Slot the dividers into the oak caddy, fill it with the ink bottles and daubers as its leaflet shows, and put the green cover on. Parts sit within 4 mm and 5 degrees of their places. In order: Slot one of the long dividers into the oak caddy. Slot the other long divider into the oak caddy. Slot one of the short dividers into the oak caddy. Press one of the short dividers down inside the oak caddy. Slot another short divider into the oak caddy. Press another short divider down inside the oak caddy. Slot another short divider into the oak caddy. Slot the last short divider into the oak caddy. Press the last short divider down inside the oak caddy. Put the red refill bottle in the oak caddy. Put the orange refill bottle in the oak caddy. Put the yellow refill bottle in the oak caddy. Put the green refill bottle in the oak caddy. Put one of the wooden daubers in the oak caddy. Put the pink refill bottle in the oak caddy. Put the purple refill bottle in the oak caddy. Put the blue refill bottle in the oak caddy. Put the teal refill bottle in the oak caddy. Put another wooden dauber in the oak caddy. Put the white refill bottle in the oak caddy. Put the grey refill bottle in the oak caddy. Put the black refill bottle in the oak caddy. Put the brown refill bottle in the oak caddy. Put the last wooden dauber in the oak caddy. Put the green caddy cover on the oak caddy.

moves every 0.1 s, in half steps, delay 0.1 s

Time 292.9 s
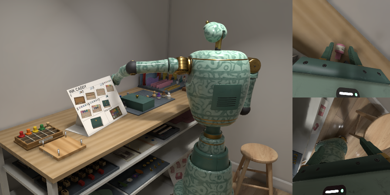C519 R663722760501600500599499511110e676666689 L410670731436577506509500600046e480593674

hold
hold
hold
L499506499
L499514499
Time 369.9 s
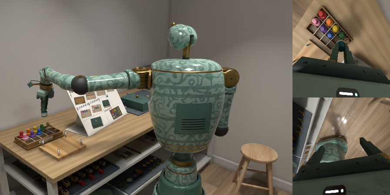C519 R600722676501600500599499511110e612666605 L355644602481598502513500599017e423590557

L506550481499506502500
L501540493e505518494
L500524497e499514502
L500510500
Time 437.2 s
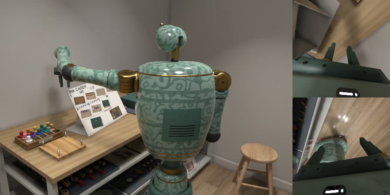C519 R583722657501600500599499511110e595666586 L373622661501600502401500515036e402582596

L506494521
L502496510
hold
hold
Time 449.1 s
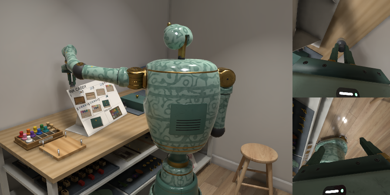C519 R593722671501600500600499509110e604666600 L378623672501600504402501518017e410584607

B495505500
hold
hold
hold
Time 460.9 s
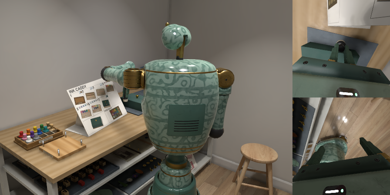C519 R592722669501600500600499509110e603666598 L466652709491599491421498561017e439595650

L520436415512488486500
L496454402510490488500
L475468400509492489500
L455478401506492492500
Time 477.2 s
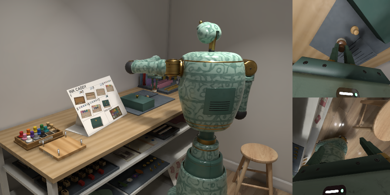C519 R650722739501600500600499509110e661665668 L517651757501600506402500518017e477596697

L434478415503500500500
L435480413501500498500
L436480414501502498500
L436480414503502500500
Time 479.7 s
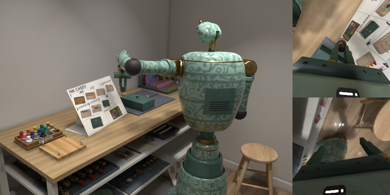C519 R649722738501600500600499509110e661665667 L463630674500600500402500518017e483576605

B488512500
B484515501
B481519501
B478523501
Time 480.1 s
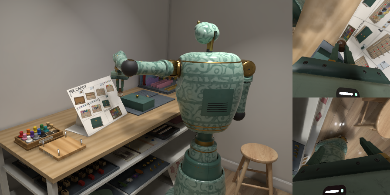C519 R644722732501600500600499510110e657665662 L458631668500600500402500518017e479576600

B476526501
B473528501
B471529500
B470531500
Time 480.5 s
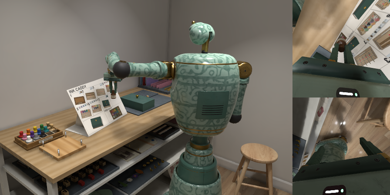C519 R634722720501600500600499510110e647665651 L448631656500600500402500518017e469576588

B469532501
B470531501
B470531501
B471530501
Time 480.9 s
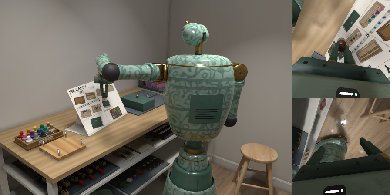C519 R621722706501600500599499510110e635665637 L435631641500600500402500518017e458576574

B473528501
B474527501
B477524501
B480521501
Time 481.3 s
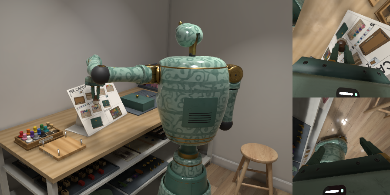C519 R610722693501600500599499510110e624665624 L425631628500600500402500517017e447576560

B484517500
B487513500
B491509500
B495505500
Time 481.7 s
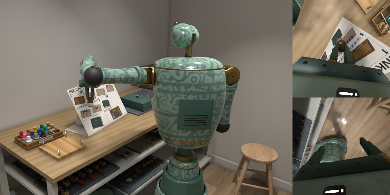C519 R604722686501600500599499510110e617665615 L418631620500600500402500517017e439576551

hold
hold
hold
hold
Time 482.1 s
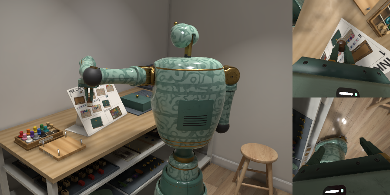C519 R604722685501600500599499510110e616665614 L418631620500600500402500517017e439576550

hold
L494496492497500500500
L484492481494500500500
L469486465490500502500
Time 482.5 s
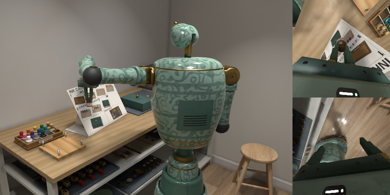C519 R604722685501600500599499510110e616665614 L416630618500600498402500517017e439575550

L455480451487498502500
L443476435485498503500e511486491
L431476424486498504500e511492491
L419488432495496503500e504508495
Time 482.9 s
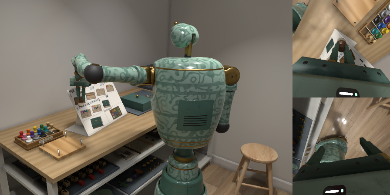C519 R604722685501600500599499510110e616665614 L405625605499599489401500516017e441572548

L408506447503496500500e492528503
L404528467508496499500e478548513
L404546480510498501500e473554522
L408558487509500502500e466554534
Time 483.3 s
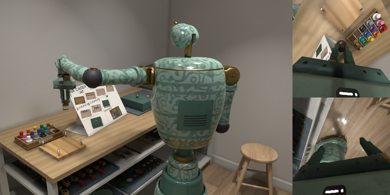C519 R604722685501600500599499510110e616665614 L384630596501600494401501513017e438580551

L413564491506500502500e465554541
L418564490506502502500
L431562491509504502500
L454558495
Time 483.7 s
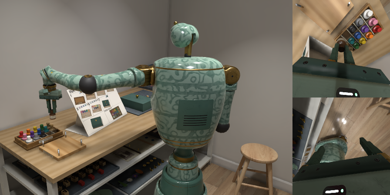C519 R604722685501600500599499510110e617665614 L368644594501600499401502515017e431590560

L476556497
L490542499
L497524500502500501500
L500510500
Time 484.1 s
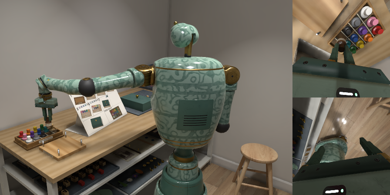C519 R604722685501600500599499510110e617665614 L364653593500600500401500515017e429593563

hold
hold
hold
L503508500502500501500
L504520498
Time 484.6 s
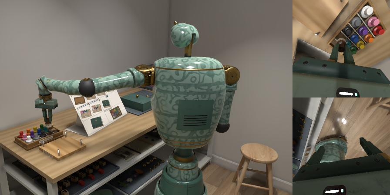C519 R604722685501600500599499510110e617665614 L364654593500600500401500515017e430594563

L503532497e503518497
L501540498e502522504
L500538500
L500532500
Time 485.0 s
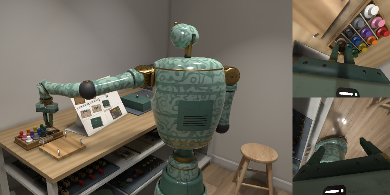C519 R604722685501600500599499510110e616666614 L365661593500600501401500515017e430597563

L501528498
L501528498
L500524500
L500516500
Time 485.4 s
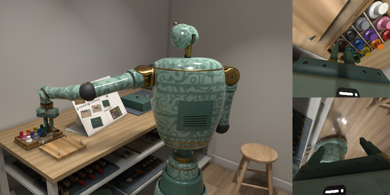C519 R604722685501600500599499510110e616666614 L365668593500600501401500515017e430599563

L500508500
hold
hold
hold
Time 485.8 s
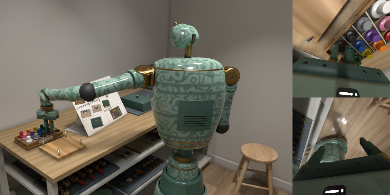C519 R604722685501600500599499510110e616666614 L365670593500600501401500515017e430600564

L501502498500500500510
hold
hold
hold
L500492500
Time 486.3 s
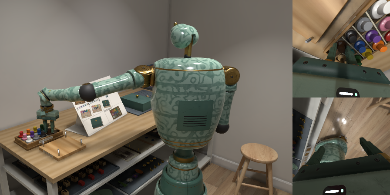C519 R604722685501600500599499510110e616666614 L365670593500600501401500515027e430600564

L500482500
L502468501
L504452501500502500500
L510432501500504500509e506482481
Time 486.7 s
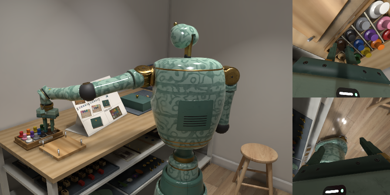C519 R604722685501600500599499510110e616666614 L365665593500600501401499515027e430597563

L518414500500506500500
L531404503500510500500
L546402505498516499500
L557404510498522499500e520460467
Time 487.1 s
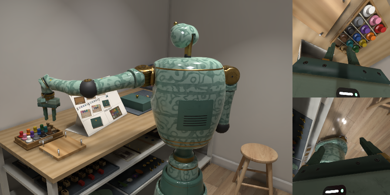C519 R604722685501600500599499510110e616665614 L370647594499600501402499521036e434590556

L566412515498526499500e526464467
L574420519498528499500e526464470
L580428524500530497500e526460473
L584438531500534497500e521464479
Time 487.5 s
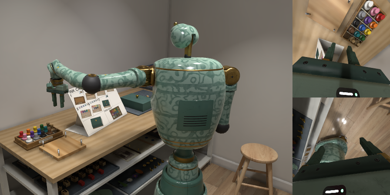C519 R604722685501600500599499510110e616666614 L384628597498600500408498540036e439582549

L586450538501536496500e516474485
L586468548501538496500
L582486555502538494500
L575502563504538493500
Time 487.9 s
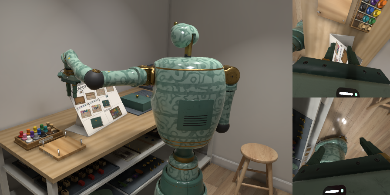C519 R604722685501600500599499510110e616665614 L402619606499600500422499563036e442578547

L572518570505538494500e479516521
L571530577505538494500e470526532
L565538580504536493500e461528545
L561546582502534494500
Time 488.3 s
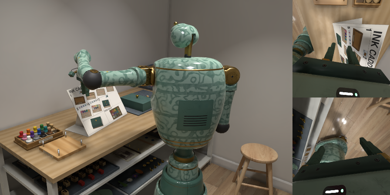C519 R604722685501600500599499510110e616665614 L415622619503600503440500580036e438580551

L558548585504534495500
L558546585504532495500
L558544585504532495500
L560542584503532497500
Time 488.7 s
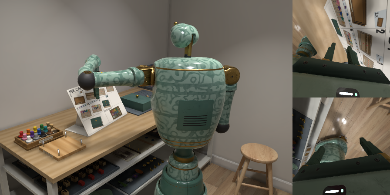C519 R604722685501600500599499510110e616665614 L428632637507600503461500592036e429584564

L561536585501532498500
L563532586502532501500
L564528588500530503500
L566522586502530504500
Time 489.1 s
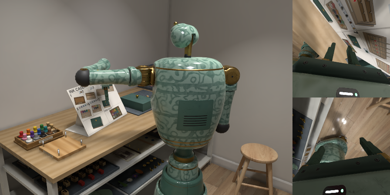C519 R604722685501600500599499510110e616665614 L441641655508600501484501599036e421586584

L566518586502530504500
L564516588502530504500
L563514589502528507500e514504621
L563514592502528507500
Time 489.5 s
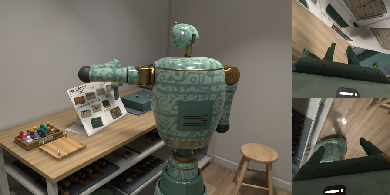C519 R604722685501600500599499510110e616665614 L456646676505600499509501600036e420588616

L562512593503528508500
L559512594505528507500
L558512595505528507500
L558512595505528507500
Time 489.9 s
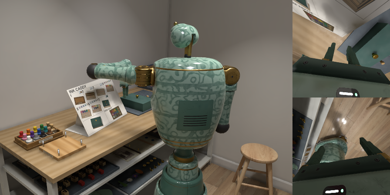C519 R604722685501600500599499510110e616665614 L469649696499600500529501596036e429590640

L556512597505526507500
L556510597506526508500
L555508595506528508500
L556506597506530508500
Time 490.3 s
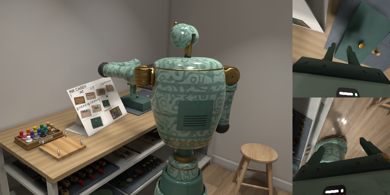C519 R604722685501600500599499510110e616665614 L480651714495600502546501589036e440592655

L558502598509530508500
L559500596509532508500
L561500595509534508500
L558504585509532508500
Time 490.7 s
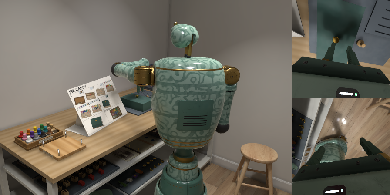C519 R604722685501600500599499510110e616665614 L494652737490599508567501574036e465595672

L552510574510528506500
L541522557509524505500
L527536536506516502500
L513538519504508501500
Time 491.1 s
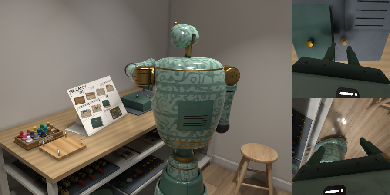C519 R604722685501600500599499510110e616665614 L504656751489598514580501560036e482598677

L503530508
L500516503
L500508500
hold
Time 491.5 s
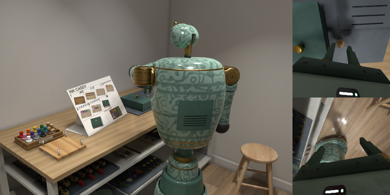C519 R604722685501600500599499510110e616665614 L505662753489598515581500558036e484601677

hold
hold
L500506497
L500516497
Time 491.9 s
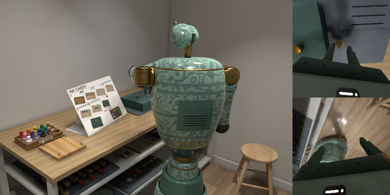C519 R604722685501600500599499510110e616665614 L505662753488598516581500558036e484601677

L500528497
L501534498
L501530498
L501518498
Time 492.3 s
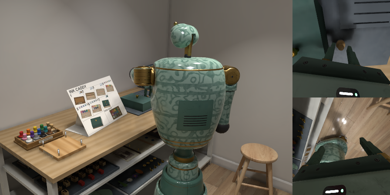C519 R604722685501600500599499510110e616665614 L505669752488598516581500558036e486604677

L501508498
hold
hold
L498500499500500500464
